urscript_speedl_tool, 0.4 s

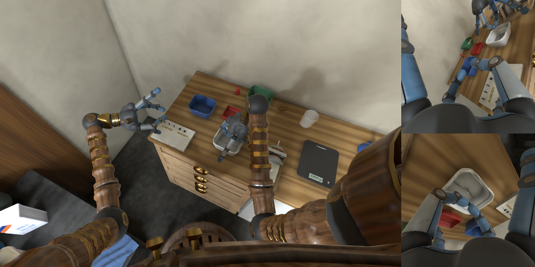R 150 820 476, -18 98 10, -86 -21 47, 5, tips 0 -12 163, 134 0 167, 0 13 163, -138 0 165. L -174 715 541, 94 17 29, 30 0 -95, 23, tips 0 21 179, 146 0 157, 0 -21 179, -146 0 158. Base. Head -13 58. Camera 911, 0 85 52, 100 0 0

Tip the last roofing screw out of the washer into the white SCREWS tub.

speedl(in_tool([0.001, 0.000, -0.001, 0.00, 0.00, 0.00]), a=5) # right
rq_move(255) # right
set_thumb([0.000, 0.000, 0.000]) # right
set_index([0.000, 0.000, 0.000]) # right
set_middle([0.000, 0.000, 0.000]) # right
set_ring([0.000, 0.000, 0.000]) # right
speedl(in_tool([-0.001, 0.001, 0.000, 0.00, 0.00, 0.00]), a=5) # left
rq_move(225) # left
set_thumb([0.000, 0.000, 0.000]) # left
set_index([0.000, 0.000, 0.000]) # left
set_middle([0.000, 0.000, 0.000]) # left
set_ring([0.000, 0.000, 0.000]) # left
set_base([0.000, 0.000, 0.000])
set_head([0.00, 0.00])
